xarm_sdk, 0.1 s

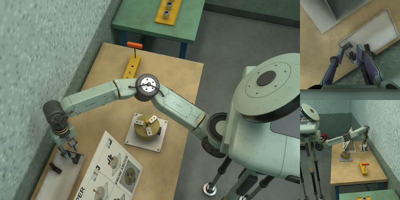R 806 192 108, -12 15 -98, 55 83 6, 36. Base. Camera 349 616 1351, 14 -52 -84, -96 -29 1
arm.set_servo_cartesian([806.4, 192.4, 108.1, 176.5, -10.7, 147.3])
arm.set_gripper_position(253)
base.move(0.0, 0.0, 0.0)

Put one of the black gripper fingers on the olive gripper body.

arm.set_servo_cartesian([829.7, 216.1, 106.1, 177.1, -4.2, 154.7])
base.move(-0.1, -0.1, 0.0)
